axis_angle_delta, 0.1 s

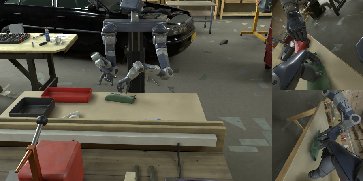R 383 -210 902, 56 -14 -82, 24 97 0, 58, tips 15 -3 124, 15 96 125, 6 43 74, -10 40 66, -22 39 60. L 428 -66 861, 17 -4 -98, 23 97 0, 22, tips 15 -29 124, 24 -65 125, 6 -66 125, -10 -40 66, -22 -39 60. Base. Camera 2278 143 1744, -90 -6 -43, -6 100 -1

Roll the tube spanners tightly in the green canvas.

right position: 0.0 0.0 0.0; gripper: 5.7; thumb: 0.0 0.0 0.0; index: 0.0 0.0 0.0; middle: 0.0 0.0 0.0; ring: 0.0 0.0 0.0; little: 0.0 0.0 0.0
left position: 0.2 0.0 -0.6; rotation: 0.37 0.93 0.00 2.7; gripper: 2.2; thumb: 0.0 0.0 0.1; index: 0.0 0.0 0.0; middle: 0.0 0.0 0.0; ring: 0.0 0.0 0.0; little: 0.0 0.0 0.0
base: 0.0 0.0 0.0
